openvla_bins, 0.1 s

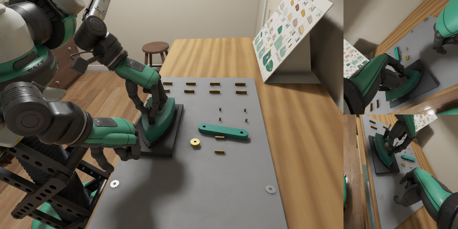R -103 95 472, 8 79 60, 79 -42 45, 25, tips 15 19 125, 15 75 126, 6 43 74, -10 40 66, -21 39 59. L -58 -12 582, 11 78 61, -98 -3 21, 10, tips 15 -33 125, 24 -57 126, 6 -60 125, -10 -43 56, -22 -42 51. Base. Camera 442, -9 -80 -60

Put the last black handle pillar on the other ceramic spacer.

128 128 128 128 128 128 67 128 128 128 128 128 128 128 128 128 128 128 128 128 128 128 128 128 128 128 128 128 0 128 131 129 128 126 128 128 126 129 128 128 128 128 128 128 128 128 128
